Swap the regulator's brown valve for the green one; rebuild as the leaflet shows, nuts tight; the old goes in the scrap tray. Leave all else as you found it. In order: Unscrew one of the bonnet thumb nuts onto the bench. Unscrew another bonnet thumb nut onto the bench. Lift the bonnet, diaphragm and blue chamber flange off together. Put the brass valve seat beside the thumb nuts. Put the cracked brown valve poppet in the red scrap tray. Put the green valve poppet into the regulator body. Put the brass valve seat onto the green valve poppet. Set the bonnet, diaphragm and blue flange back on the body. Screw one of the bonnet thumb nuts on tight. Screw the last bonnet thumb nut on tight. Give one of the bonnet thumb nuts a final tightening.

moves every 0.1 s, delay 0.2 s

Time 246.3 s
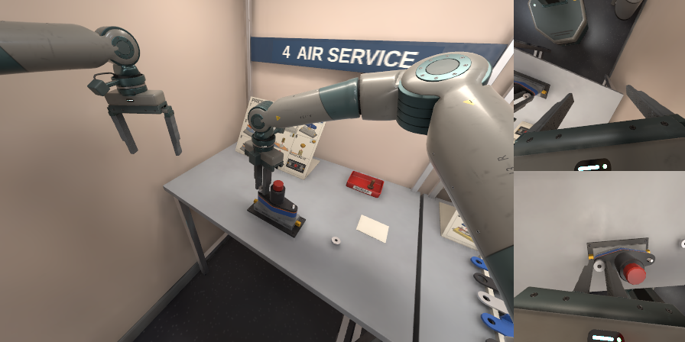C538 R505617373500600500556500417027e573523328 L424577373500600500400500507128e373509305

R501499500501480500510
R501499500500445500507
R501499499500430500500
R501499498500426500500e507518505
R501499498501426500500
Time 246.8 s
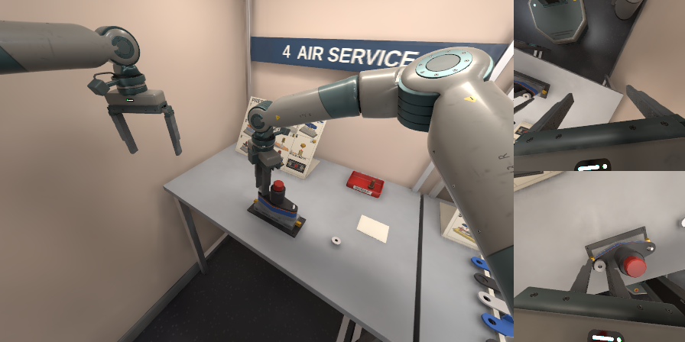C538 R505616373500600500554500416034e572521328 L425577373500600500400500507128e373509304

R500500498501426500500
R501499499500427500500
R501499499500427500500
R501499499500427500500
R501500499500427500500e502514503
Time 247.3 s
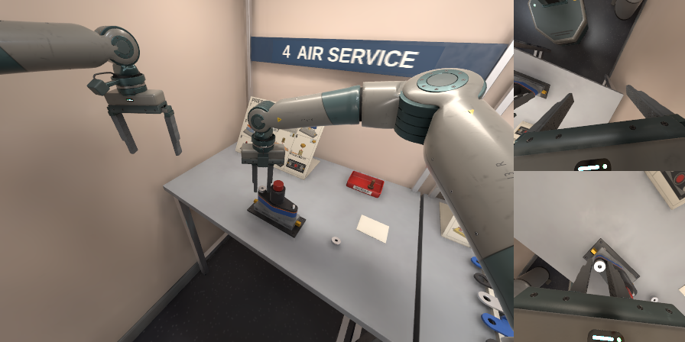C538 R505616373500600500600500508034e576528329 L425577373500600500400500507128e373509304

R501500499500427500500
R501499499500427500500
R501499499500427500500
R501499499500427500500
R501499499500427500500
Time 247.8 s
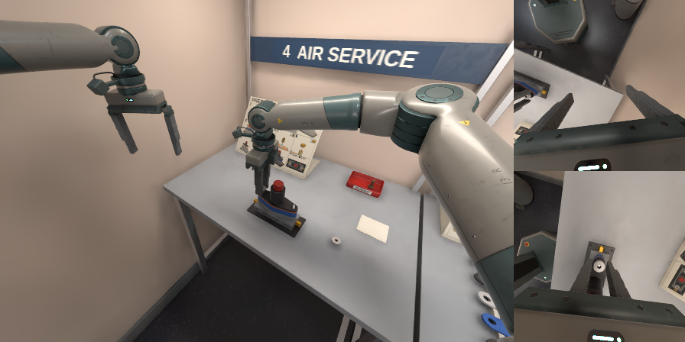C538 R505616373500600500541500591034e578534331 L425577373500600500400500507128e373509304

R501499499500427500500e500510502
R501499499501427500500
R501499499501427500500
R501500498500427500500
R501500498500427500500
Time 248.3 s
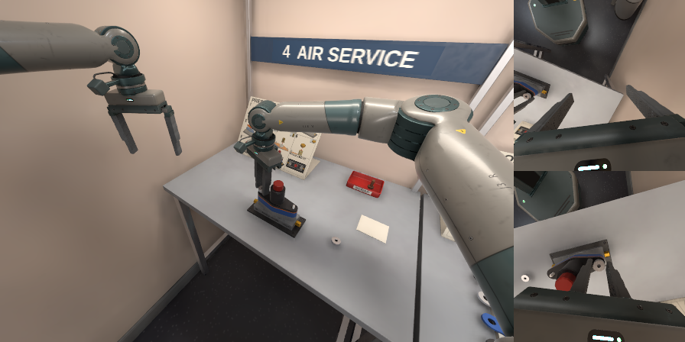C538 R505616373500600500439500580034e579538331 L425577373500600500400500507128e373509304

R501499499500427500500
R501499499500427500500e499507501
R501499499500427499500
R501499499501434499500
R500499499500474500500
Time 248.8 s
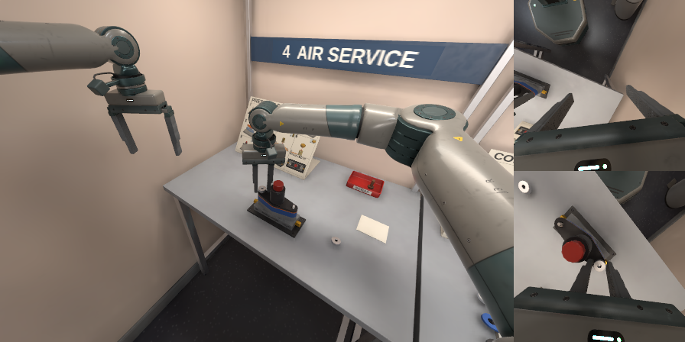C538 R505617373500600500401500485034e580542332 L425577373500600500400500507128e373509304

R500499499500519500466
R501499499500553500500
R501499498500568500500
R501499498500572500500e498492499
R501499498500573500500
